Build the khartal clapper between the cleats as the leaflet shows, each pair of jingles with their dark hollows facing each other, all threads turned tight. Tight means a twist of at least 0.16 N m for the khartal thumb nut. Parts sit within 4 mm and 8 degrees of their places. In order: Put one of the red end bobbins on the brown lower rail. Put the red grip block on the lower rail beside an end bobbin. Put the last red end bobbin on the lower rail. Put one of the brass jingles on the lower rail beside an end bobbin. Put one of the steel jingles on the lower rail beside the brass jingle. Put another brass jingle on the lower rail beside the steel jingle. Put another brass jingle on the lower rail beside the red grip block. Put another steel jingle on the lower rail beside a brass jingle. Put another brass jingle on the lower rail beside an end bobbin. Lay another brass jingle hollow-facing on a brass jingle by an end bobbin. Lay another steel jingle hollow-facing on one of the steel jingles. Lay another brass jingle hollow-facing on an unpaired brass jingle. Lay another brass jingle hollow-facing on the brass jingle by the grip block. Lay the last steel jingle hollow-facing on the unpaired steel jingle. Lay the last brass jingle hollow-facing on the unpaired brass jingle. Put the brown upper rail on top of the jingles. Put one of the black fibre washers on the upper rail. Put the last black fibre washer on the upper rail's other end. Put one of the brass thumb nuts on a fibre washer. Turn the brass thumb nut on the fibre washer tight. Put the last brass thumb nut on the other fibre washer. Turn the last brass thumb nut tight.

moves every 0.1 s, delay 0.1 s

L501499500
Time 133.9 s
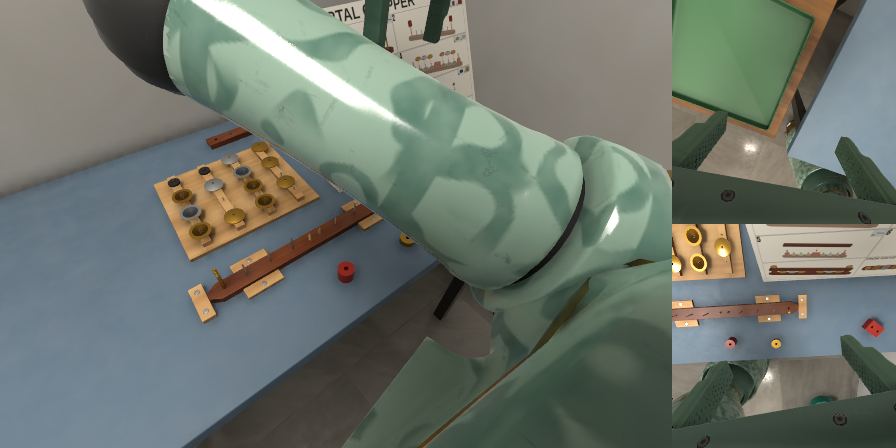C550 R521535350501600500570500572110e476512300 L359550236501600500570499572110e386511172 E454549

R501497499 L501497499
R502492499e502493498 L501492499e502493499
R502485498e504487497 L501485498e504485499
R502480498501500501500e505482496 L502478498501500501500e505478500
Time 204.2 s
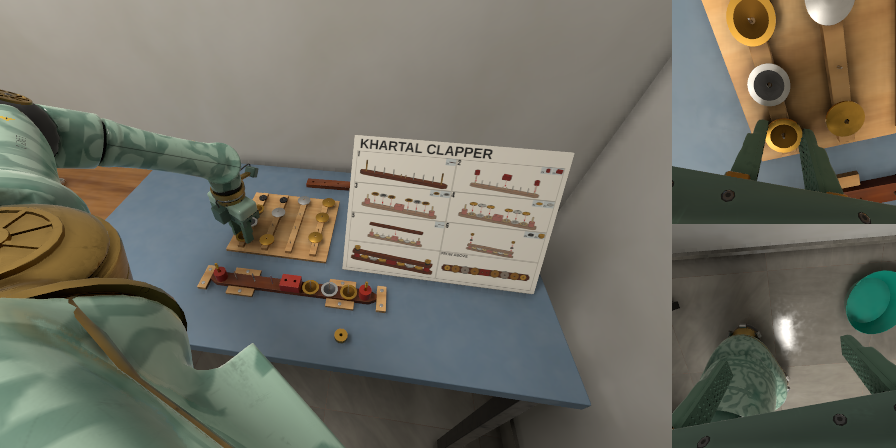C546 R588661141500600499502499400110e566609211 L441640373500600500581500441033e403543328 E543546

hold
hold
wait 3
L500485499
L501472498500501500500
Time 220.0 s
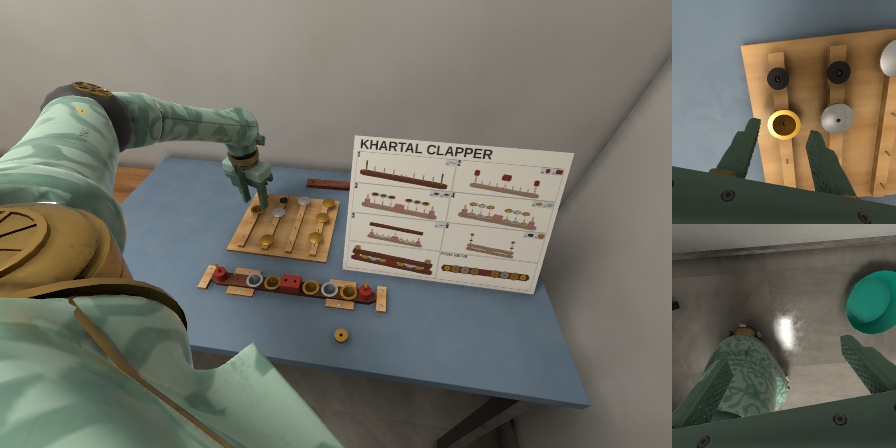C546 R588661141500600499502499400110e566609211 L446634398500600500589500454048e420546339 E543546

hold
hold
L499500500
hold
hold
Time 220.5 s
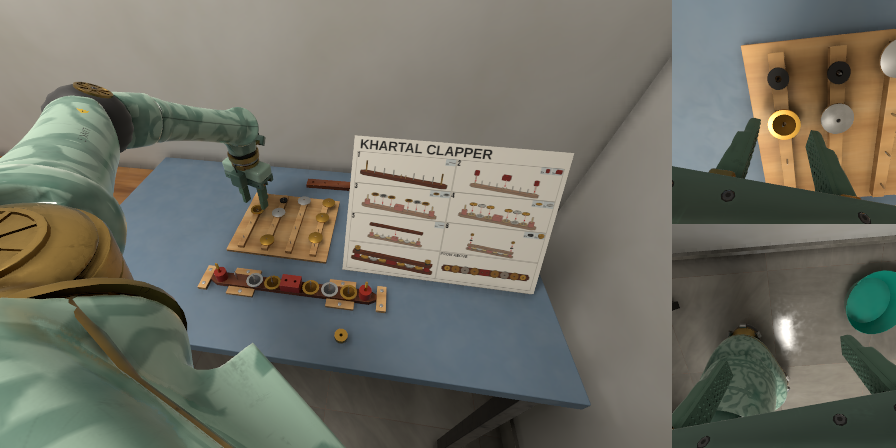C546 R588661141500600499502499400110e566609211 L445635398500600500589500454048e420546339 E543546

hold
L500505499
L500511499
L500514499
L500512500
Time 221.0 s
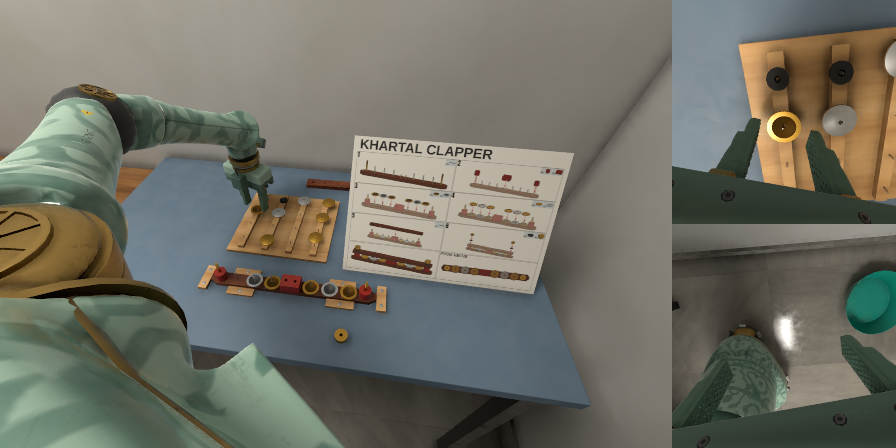C546 R588661141500600499502499400110e566609211 L445638398500600500589500454048e421548340 E543546

L500507500
hold
hold
hold
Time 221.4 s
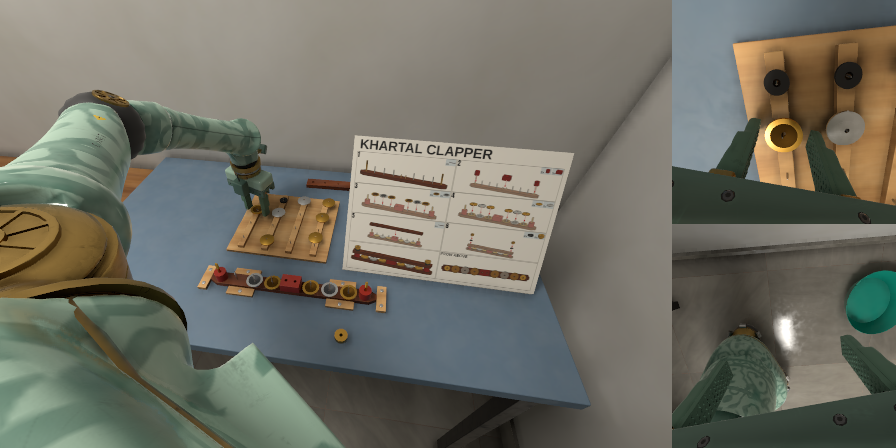C546 R588661141500600499502499400110e566609211 L445641398500600500589500454048e422548340 E543546

L500499500500500500460
L500499500500500500460
L500499499500500500464
hold
hold
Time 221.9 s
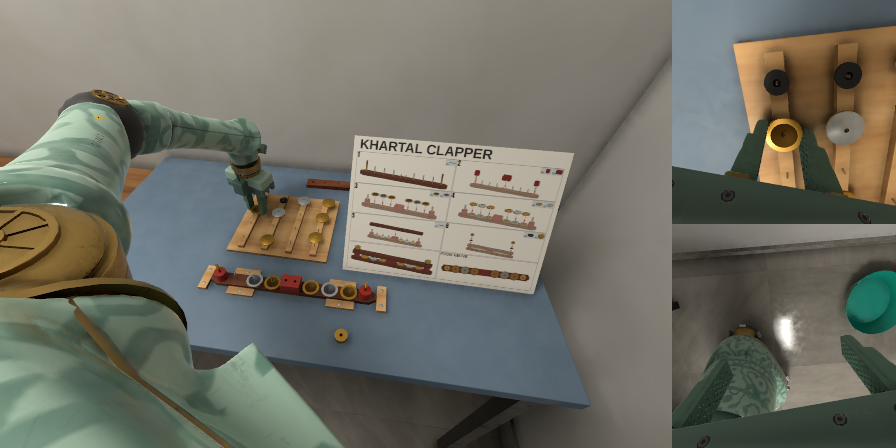C546 R588661141500600499502499400110e566609211 L445640397500600500589500454033e422548340 E543546

L500500500
hold
hold
L500485499500501500500
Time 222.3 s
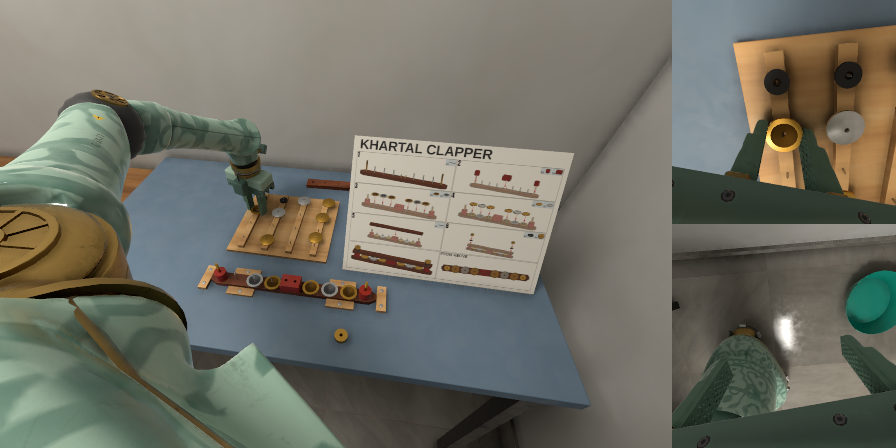C546 R588661141500600499502499400110e566609211 L445640398500600500589500454033e422548340 E543546

L500473496500503500500
L499475485500509500500
L499484475500515500500
L499491471500518500500
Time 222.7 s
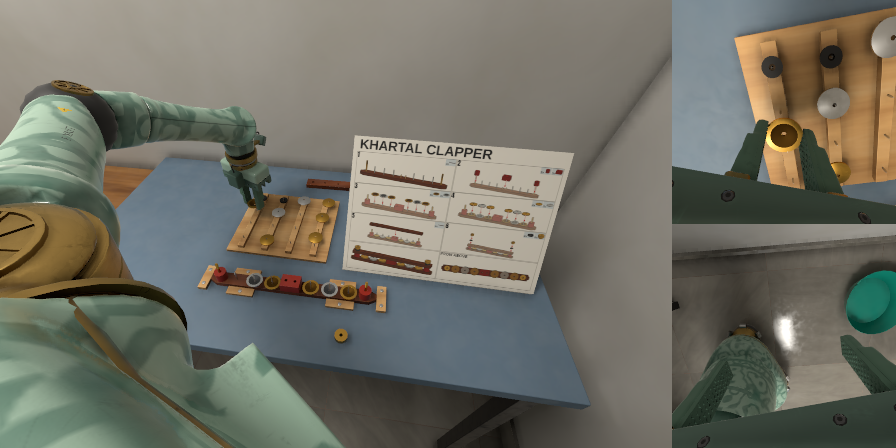C546 R588661141500600499502499400110e566609211 L445631392500600501582501443033e413544335 E543546

L499495471499519500500
L499496470499520500500
L498495470499520500500
L498495470499519500500
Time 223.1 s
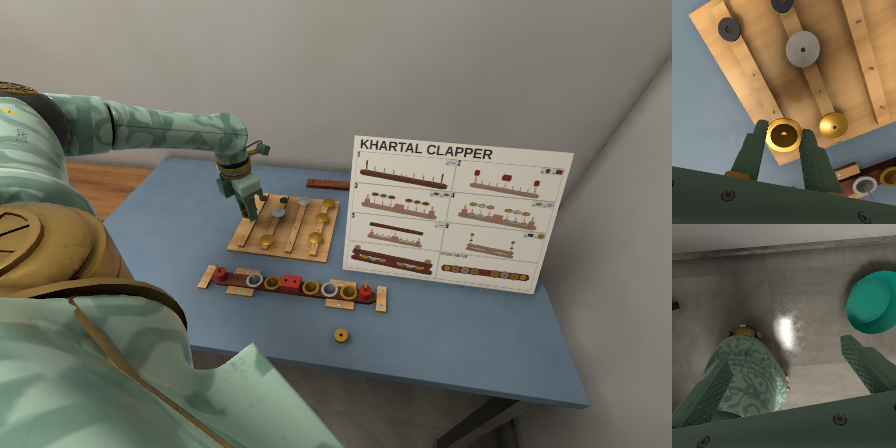C546 R588661141500600499502499400110e566609211 L445629379500600501562501421033e403542328 E543546

L499496471499519500500
L499496471500519500500
L499496470500519500500
Re501500500 L499497470499519501500e486502484
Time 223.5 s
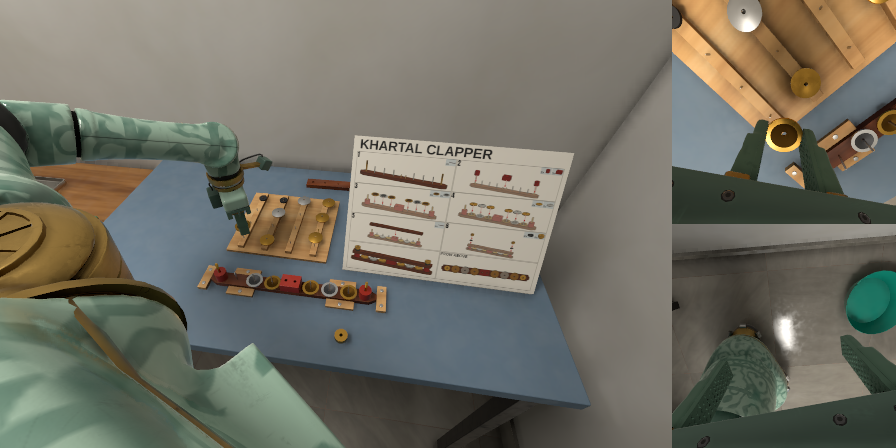C546 R588661141500600499502499400110e566609211 L444627366500600501536501407033e396541321 E543546

L499498470499519501500
L499499471499519500500
L498500470499519500500
L499500470500519500500
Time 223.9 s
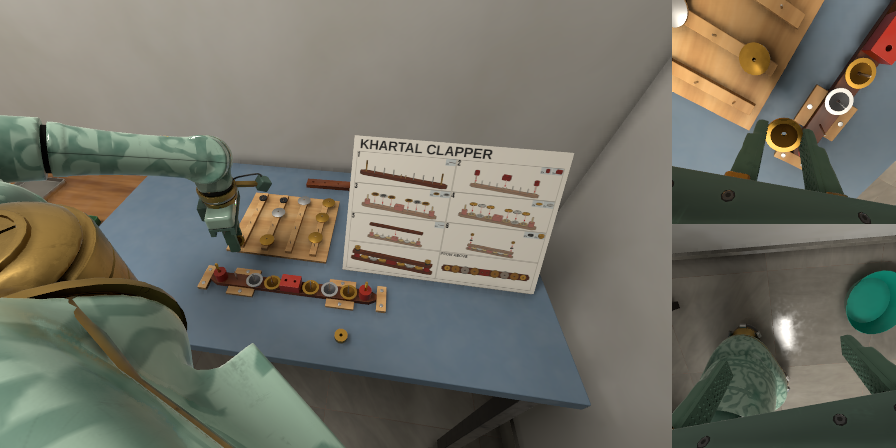C546 R588661141500600499502499400110e566609211 L444626353500600500508500400033e391541315 E543546

L499503471500518500500
L499512478499514500500
L499519486499509500500
L500514493500505500500
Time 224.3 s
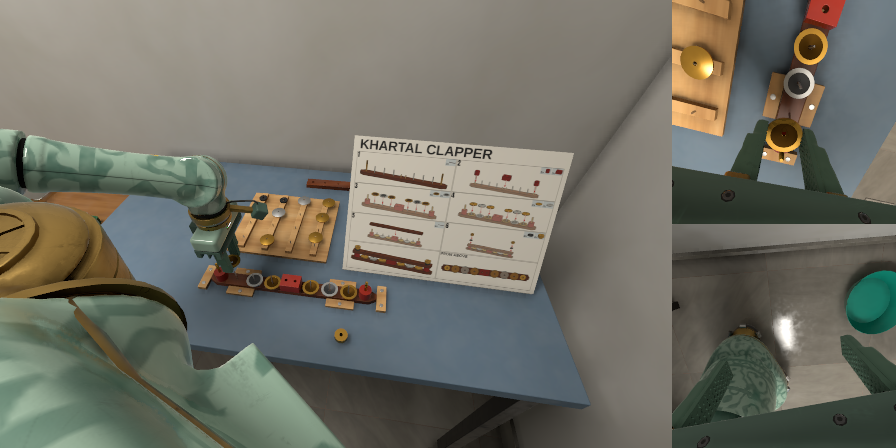C546 R588661141500600499502499400110e566609212 L443631344500600500486500401033e389541312 E543546

L500505497
hold
hold
hold
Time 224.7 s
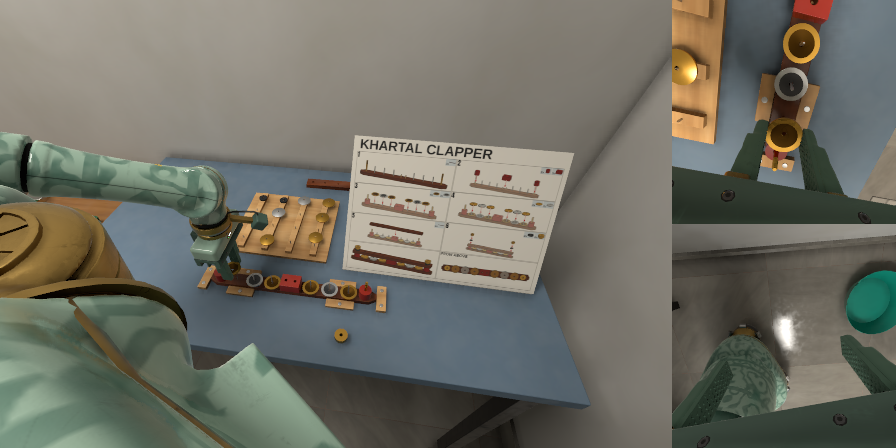C546 R588661141500600499502499400110e566609211 L443632343500600500485500401033e389541312 E543546

hold
L500499501
L501499501
hold
L500500500
hold
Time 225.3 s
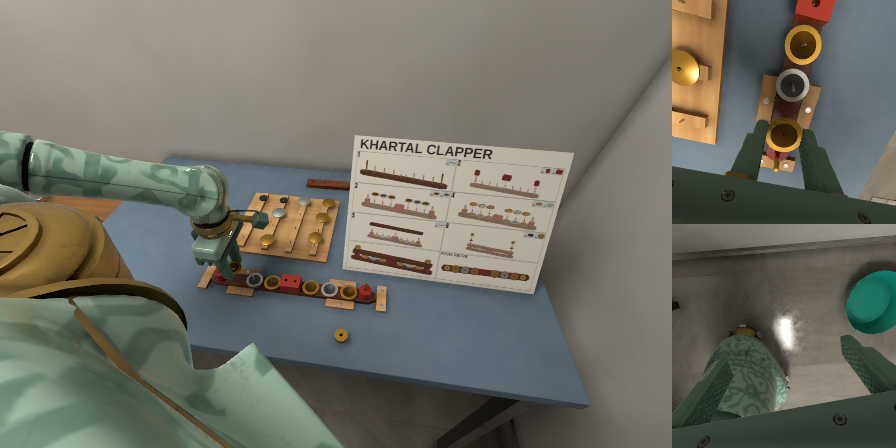C546 R588661141500600499502499400110e566609212 L443632343500600500485500401033e389541312 E543546

hold
L500500500
L500502500
L500505500
L500507500
L500509500
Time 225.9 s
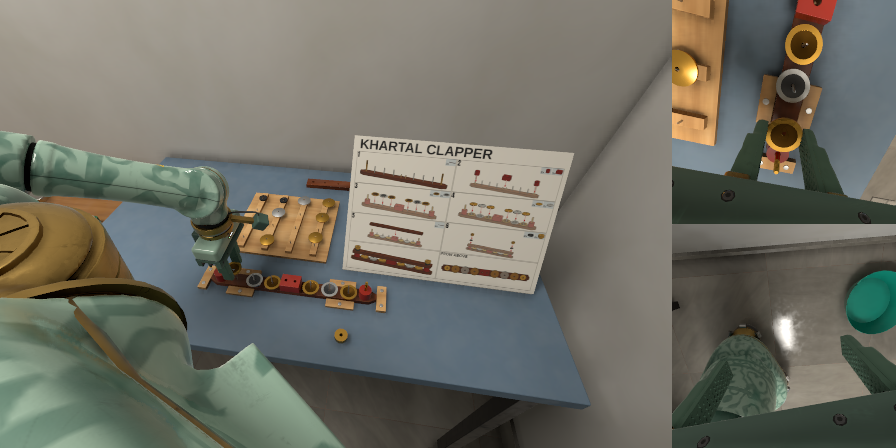C546 R588661141500600499502499400110e566609212 L444634343500600500485500401033e390541314 E543546

L500512500
L500515500
L500516500
L500510499
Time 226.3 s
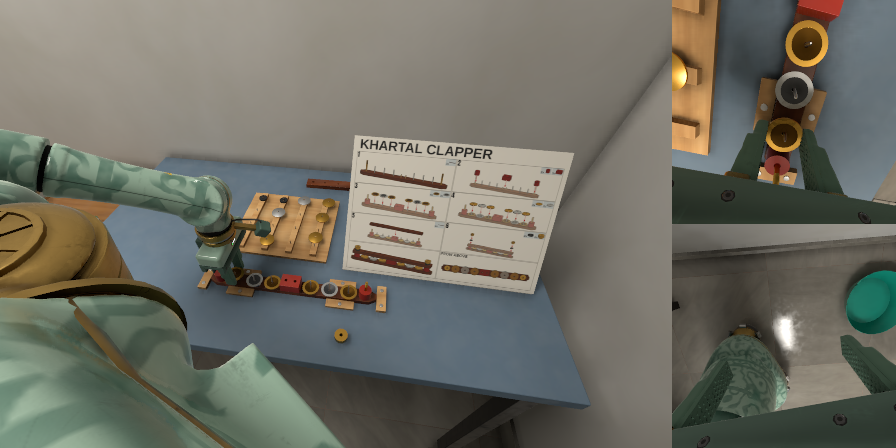C546 R588661141500600499502499400110e566609211 L444640343500600500485500401033e393541317 E543546

L500503499
hold
hold
L500500500500500500515
